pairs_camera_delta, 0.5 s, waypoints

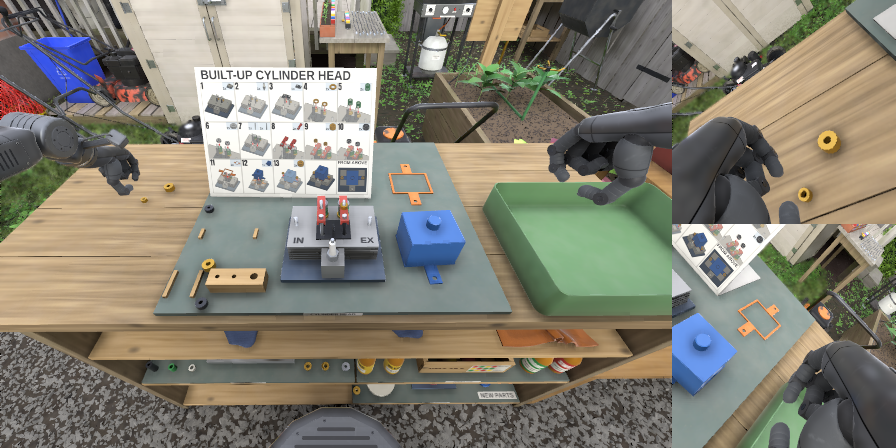R 327 -49 384, 1 68 73, -26 -71 66, 9, tips 17 29 107, 18 64 108, 6 44 74, -10 40 66, -21 39 59. L -500 -93 681, 0 68 73, 15 72 -68, 13, tips 17 -27 106, 17 -66 108, 6 -43 74, -10 -40 66, -21 -39 60. Base. Head 0 45. Camera 496, 0 -68 -73

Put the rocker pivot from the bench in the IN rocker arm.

R: position x=+0 y=+0 z=+0 rotation rx=+0.0 ry=+0.0 rz=+0.0 grip=-1 thumb thumb_x=+0 thumb_y=+0 thumb_z=+0 index index_x=+0 index_y=+0 index_z=+0 middle middle_x=+0 middle_y=+0 middle_z=+0 ring ring_x=+0 ring_y=+0 ring_z=+0 little little_x=+0 little_y=+0 little_z=+0 | L: position x=-9 y=+12 z=+31 rotation rx=+0.1 ry=-1.2 rz=-1.0 grip=+1 thumb thumb_x=+0 thumb_y=+0 thumb_z=+0 index index_x=+0 index_y=-1 index_z=+0 middle middle_x=+0 middle_y=+0 middle_z=+0 ring ring_x=+0 ring_y=+0 ring_z=-1 little little_x=+0 little_y=+0 little_z=-1 | base forward=+0 left=+0 turn_left=+0.0
